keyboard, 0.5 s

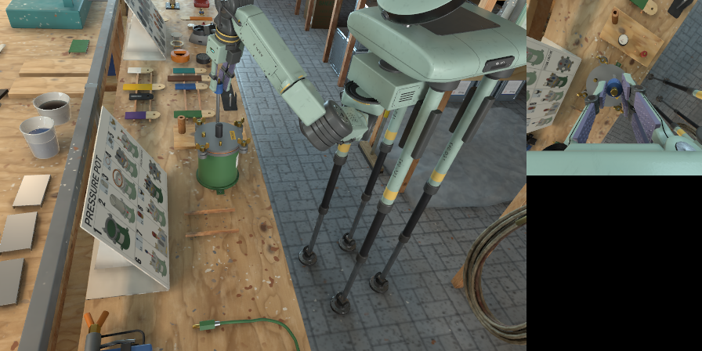R -68 563 980, -13 98 16, 75 0 66, 23. Base. Camera 879, 7 67 73, 100 -10 0

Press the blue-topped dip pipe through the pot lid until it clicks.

> f32 x23
